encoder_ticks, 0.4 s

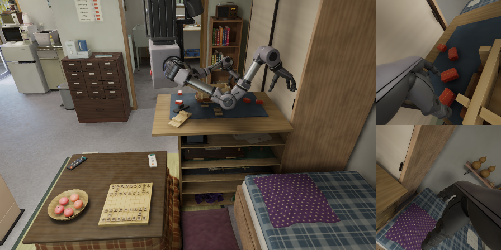R joints 58 26 95 27 -115 2, 593 -425 391, 0 0 -100, 100 0 0, 96, tips 15 -12 123, 26 105 124, 5 106 125, -16 106 122, -40 102 103. L joints 37 19 75 43 -86 -41, 630 350 99, 0 -1 -100, -77 64 0, 51, tips 15 -1 125, 24 -91 126, 5 -43 74, -11 -40 66, -27 -38 59. Torso joints 782. Base. Camera -118 -1537 914, 15 84 -52, 98 -18 -1
2703,2346,3128,2356,740,2074,96,15,-12,123,26,105,124,5,106,125,-16,106,122,-40,102,103,2473,2268,2900,2532,1075,1583,51,15,-1,125,24,-91,126,5,-43,74,-11,-40,66,-27,-38,59,782,0,0,2048

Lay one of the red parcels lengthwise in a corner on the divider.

2703,2347,3127,2357,741,2075,96,15,-12,123,26,105,124,5,106,125,-16,106,122,-40,102,103,2560,2136,2747,2448,1099,1466,51,15,-1,125,24,-91,126,5,-44,74,-11,-40,66,-27,-38,59,782,0,0,2048
